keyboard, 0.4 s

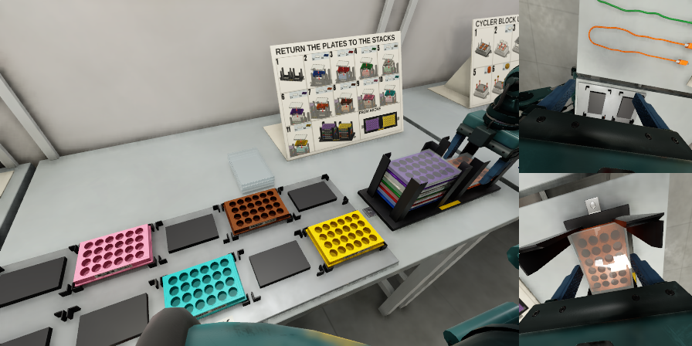R 503 389 442, 0 100 0, 36 0 -93, 85. L -495 276 30, -1 100 -2, -31 2 95, 104. Base. Head -18 43. Camera 439, 0 68 73, 100 0 0

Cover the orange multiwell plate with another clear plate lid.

R> f5 x9
